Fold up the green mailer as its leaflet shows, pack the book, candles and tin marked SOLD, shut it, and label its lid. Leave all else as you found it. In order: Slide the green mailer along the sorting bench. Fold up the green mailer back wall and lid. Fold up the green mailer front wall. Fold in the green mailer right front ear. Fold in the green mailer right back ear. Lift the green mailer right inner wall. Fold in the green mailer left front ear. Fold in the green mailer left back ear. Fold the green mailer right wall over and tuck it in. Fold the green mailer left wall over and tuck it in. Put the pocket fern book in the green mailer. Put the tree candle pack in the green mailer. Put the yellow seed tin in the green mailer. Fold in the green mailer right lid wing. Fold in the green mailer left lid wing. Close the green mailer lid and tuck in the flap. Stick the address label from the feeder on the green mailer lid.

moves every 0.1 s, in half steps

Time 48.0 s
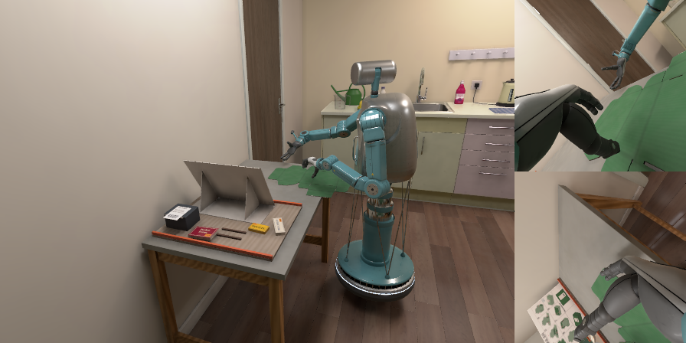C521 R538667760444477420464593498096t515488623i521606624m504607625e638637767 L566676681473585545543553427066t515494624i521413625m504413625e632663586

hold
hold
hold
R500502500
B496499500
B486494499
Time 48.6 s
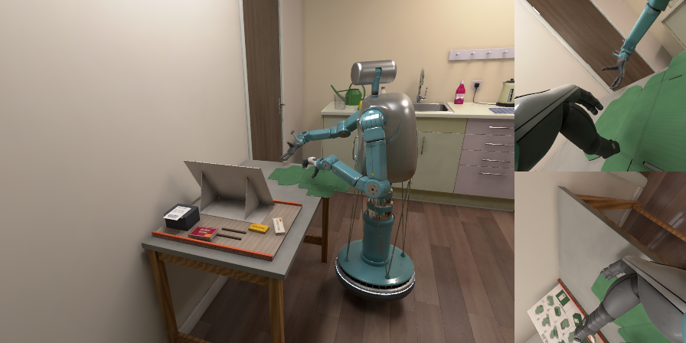C521 R538668760444478421465594499096t515488623i521606624m504607625e639638767 L567676681473585545543553427066t515494624i521413625m504413625e633663586

B472488498
B459483498
B453481498
B453481498
B459483498
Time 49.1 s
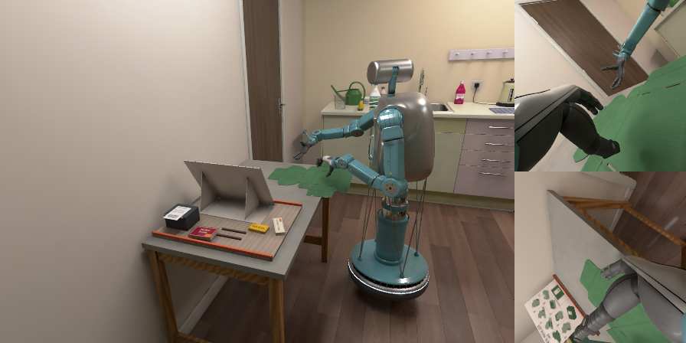C521 R563668762443477421464593499096t515488623i521606624m504607625e663637768 L591676682473585546542553427066t515494624i521413625m504413625e655663586

B470487498
B485494499
hold
hold
hold
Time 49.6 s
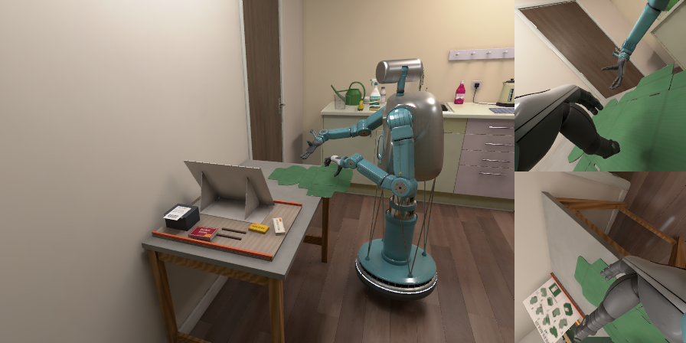C521 R572668762443478421465594499096t515488623i521606624m504607625e672638768 L599676682473585546542553427066t515494624i521413625m504413625e664663587

hold
hold
hold
R500514500 L503528501500498500500
R498526501500498500500 L505552504
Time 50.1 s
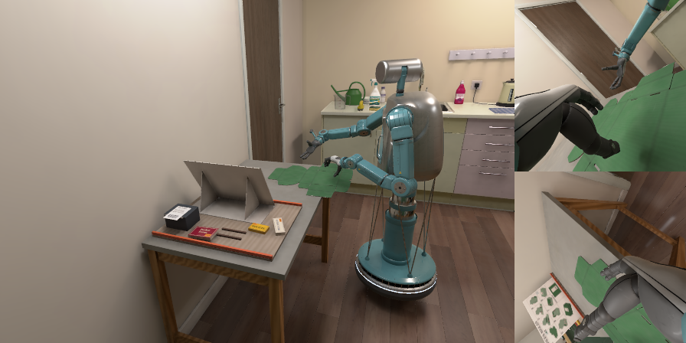C521 R572669762443478421464593499096t515488623i521606624m504607625e672638768 L600678683473585546543553427066t515494624i521413625m504413625e664663587

R497530499 L504554503500498500500
R496528500499498498500 L500544500
R498520501 L502532499
L502524499
L500514500
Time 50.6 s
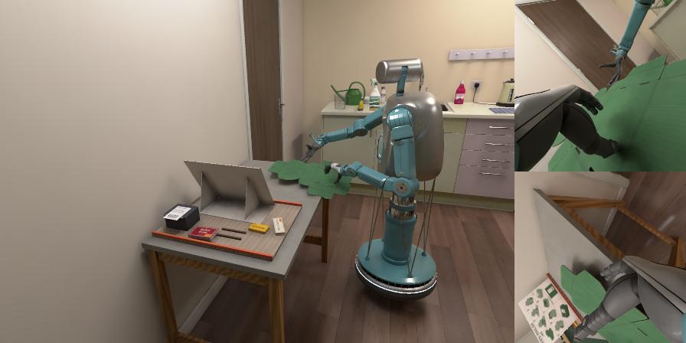C521 R571675762444477421465594498096t515488623i521606624m504607625e665636764 L600689683473585545543553427065t515493624i521413625m504413625e666663586

hold
hold
R490500478 Lt501502500
R483500455
R479500443
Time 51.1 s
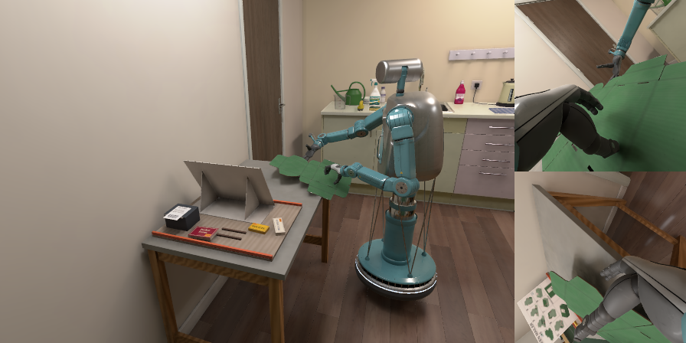C521 R569674758444478420465594498096t515488623i521606624m504607625e667638764 L600689683473585545543553427065t515493624i521413625m504413625e666663586

R478500446
R478500446
R478500446 Lt501502501
R478500446
R481500451 L500500500t501503500
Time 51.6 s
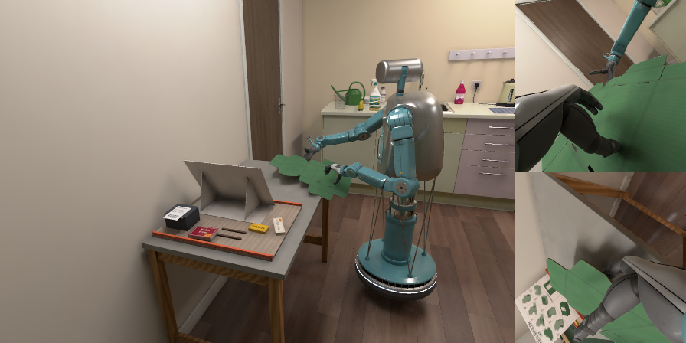C521 R564674743444478421465594498096t515488623i521606624m504607625e667642759 L600689683473585545543553427065t515493625i521413625m504413625e665663586

R487500468 L501488502
L499476503
L496466505496506500500
L491462509488512502500t499499500
L485478515481520503500t499498500
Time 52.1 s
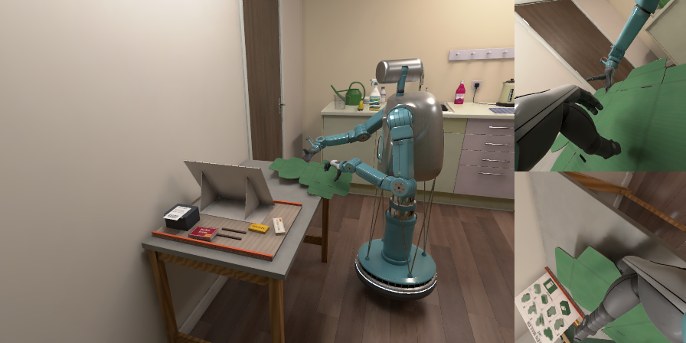C521 R562674739444478421465594498096t515488623i521606624m504607625e666643758 L600684684474586544541551424068t516496624i521413625m504413625e662663587

L482496517478526505500
L480504518475528504500
L481506519475528504500
L482506521475530504500
L483508518475530504500
